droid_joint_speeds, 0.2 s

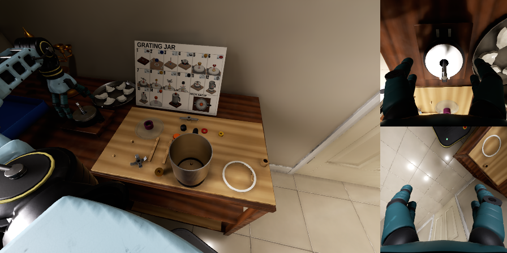R joints 155 60 -116 101 -53 115 161, 367 -300 379, 0 0 -100, 48 88 0, 112, tips 19 -66 131, 19 66 131, -19 66 131, -19 -66 131. L joints 86 104 -84 70 -89 92 -15, 270 699 114, 0 -1 -100, 94 33 0, 112, tips 19 64 131, 19 -64 131, -19 -64 131, -19 64 131. Torso joints 609. Base. Head 33 49. Camera 120 41 526, 55 36 -75, 54 -84 0

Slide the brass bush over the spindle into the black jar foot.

[0.04, 0.01, 0.02, 0.05, 0.03, 0.01, 0.05, 0.00, 0.000, 0.000, 0.000, 0.000, 0.000, 0.000, 0.000, 0.000, 0.000, 0.000, 0.000, 0.000, 0.00, 0.03, -0.01, -0.01, 0.02, -0.01, -0.04, 0.00, 0.000, 0.000, 0.000, 0.000, 0.000, 0.000, 0.000, 0.000, 0.000, 0.000, 0.000, 0.000, 0.000, -0.107, 0.102, -0.01, 0.00, 0.00]
